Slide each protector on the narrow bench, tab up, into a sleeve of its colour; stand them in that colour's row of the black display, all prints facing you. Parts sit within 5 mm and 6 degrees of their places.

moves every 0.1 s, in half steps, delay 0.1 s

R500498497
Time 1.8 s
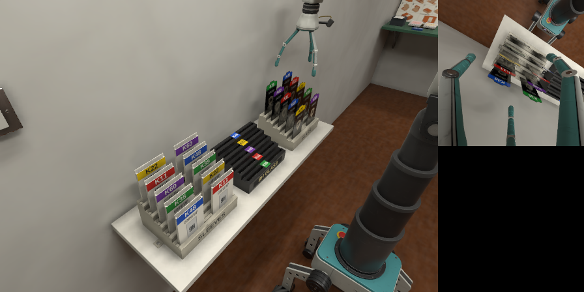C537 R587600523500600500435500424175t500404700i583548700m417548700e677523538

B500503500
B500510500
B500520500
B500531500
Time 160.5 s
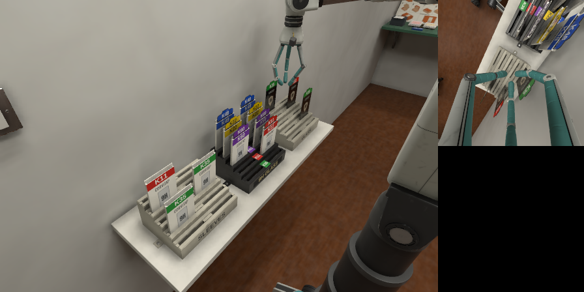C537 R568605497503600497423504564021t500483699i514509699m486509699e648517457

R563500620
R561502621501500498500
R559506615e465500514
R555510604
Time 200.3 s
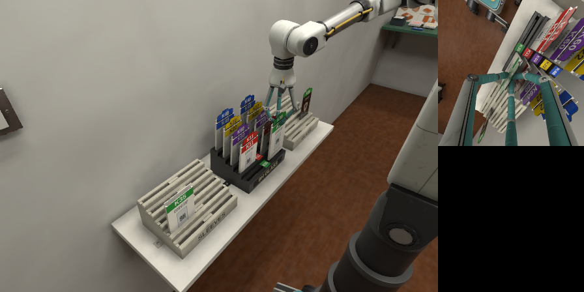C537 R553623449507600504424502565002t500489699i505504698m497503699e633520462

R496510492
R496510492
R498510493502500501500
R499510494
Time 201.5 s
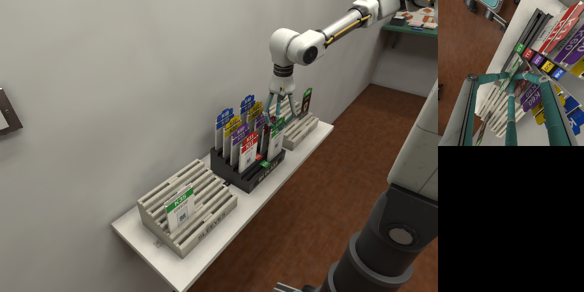C537 R554629449505600503423502564002t500489699i505504698m496503699e634522461

R505510504498500503500
R505510504498500503500
R504510501
R504510498499500504500
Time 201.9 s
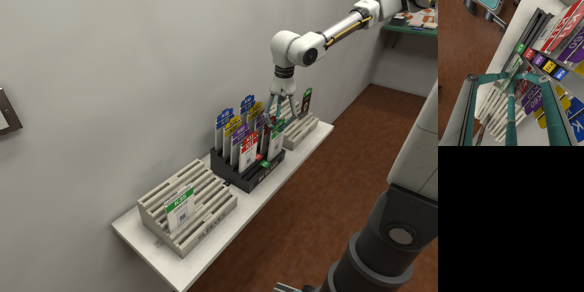C537 R554631450504600501423502564002t500489699i505504698m496503699e635523461

R502510497
R504510495
R505510496t500511497i490494496m508489496
R504508498t500504499i497498499m503496499
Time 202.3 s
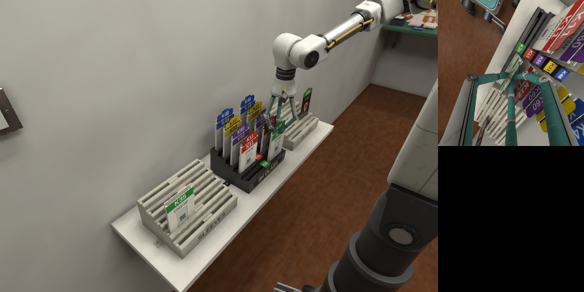C537 R555633450502600501423501564002t500489699i505504698m496503699e636524461

R501506498t500499500i501500500m499500500
Ri501501500m499501500
Rt500499499i502501499m499501499
Rt500498499m498501499
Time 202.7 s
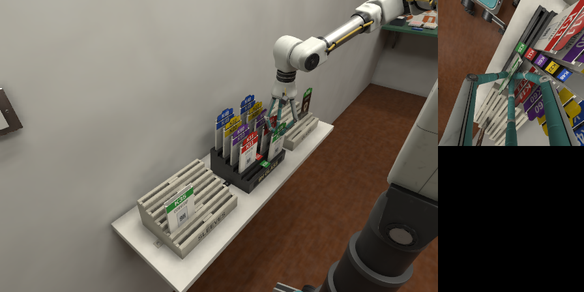C537 R555635450502600501423501564007t500486699i507505698m495505699e636524461

Rt500495500i505502500m494503500
Ri506503502m492504501
Rt500498501i506503502m493503501
Rt500501500
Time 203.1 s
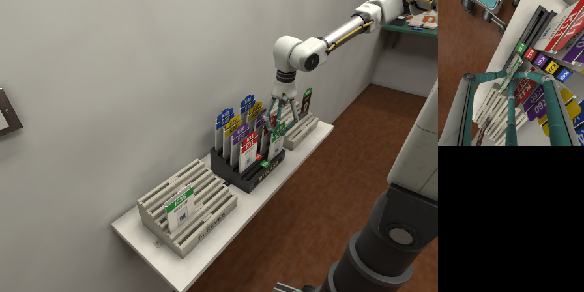C537 R555635450502600501423501564018t500482699i512508699m488508699e636524461

R500492497
R500474497t500501500i501500500
R501450498
R505416506e532466494
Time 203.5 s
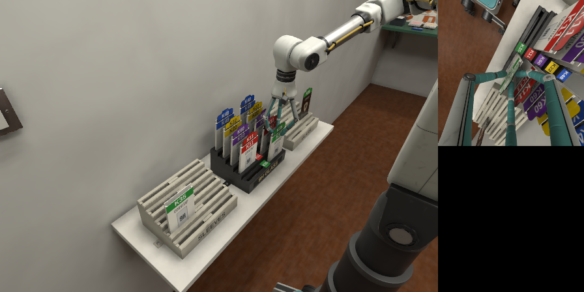C537 R555633450502600501423501564021t500483699i514509699m486509700e637523460

R517394520
R532390544
R548402569498500499500
R563426593
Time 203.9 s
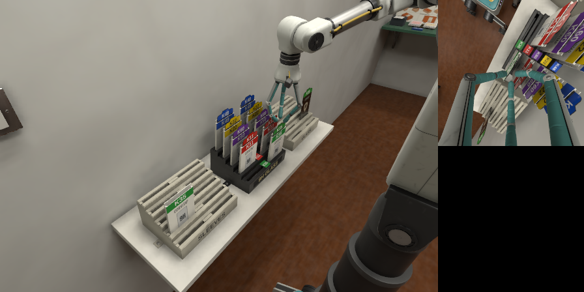C537 R559616456502600501423500564021t500483699i515508699m486509700e646518458

R571450609497500498500
R577472618
R580488620497500498500e547500478
R580498620
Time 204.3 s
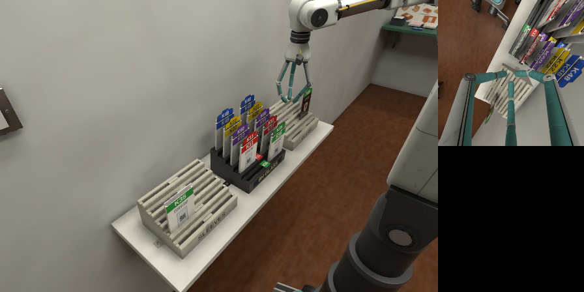C537 R569610472502600499423502564021t500483699i515508699m486509700e656518454

R581504621498502499500
R581508621
R581510621500500497500
R580512620500500497500
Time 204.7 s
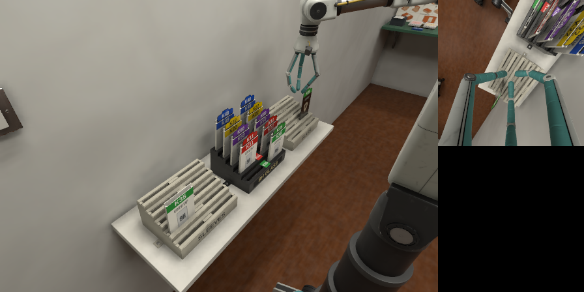C537 R582611492502600497423503564021t500483699i515508699m486509700e660518452

R578514616
R571518606
R561520589
R545524564
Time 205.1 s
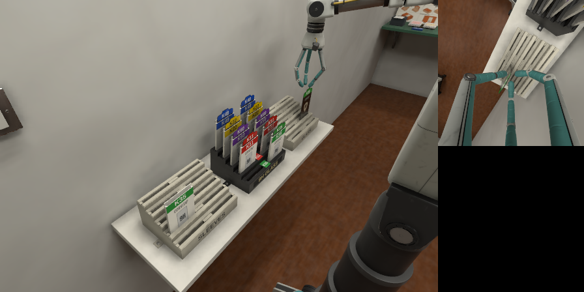C537 R594614511503600497423505564021t500483699i515508699m486509700e658519453

R528524539e482498511
hold
hold
hold
